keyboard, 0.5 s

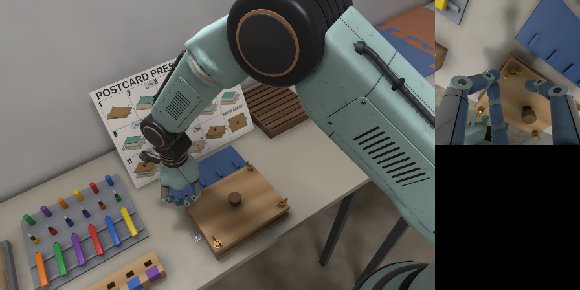R -136 683 444, 0 100 0, 81 0 59, 35, tips 0 -21 148, 11 34 146, -10 -18 135. Base. Camera 1559, -6 75 66, 100 8 0

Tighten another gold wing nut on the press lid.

> d49 r1 s73 q32 x14 index 6 -25 3 middle -9 24 13
